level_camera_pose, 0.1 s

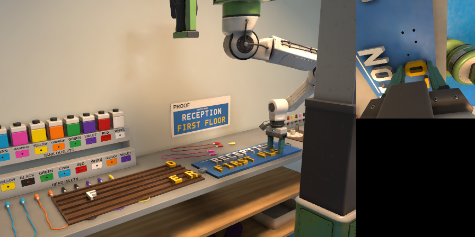R 485 529 1509, 0 100 0, 56 0 -83, 54. Base. Camera 1406, -1 23 97, 100 2 0
R621632627500600500556500417054 B500500500

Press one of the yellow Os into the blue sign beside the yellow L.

R621632627500600500556500417064
